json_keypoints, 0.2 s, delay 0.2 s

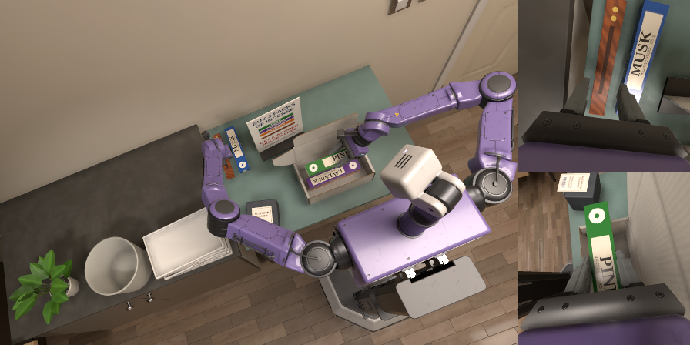R 384 37 205, 1 63 -78, 100 -2 0, 43. L 621 425 63, 23 -1 -97, -2 -100 0, 48. Base. Camera -43 282 1488, 36 2 -93, -36 -92 -16
{"right": {"points": [383.0, -38.3, 297.9, 352.7, 38.0, 204.9, 415.6, 36.7, 204.6]}, "left": {"points": [593.6, 425.7, 179.5, 620.0, 390.6, 62.8, 621.6, 458.8, 62.6]}, "base": [0.0, 0.0, 0.000]}

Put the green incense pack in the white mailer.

{"right": {"points": [385.2, -37.4, 233.1, 356.0, 38.8, 140.0, 417.2, 37.5, 139.9]}, "left": {"points": [593.8, 425.4, 179.5, 620.1, 390.3, 62.7, 621.8, 458.5, 62.5]}, "base": [0.1, 0.0, 0.000]}
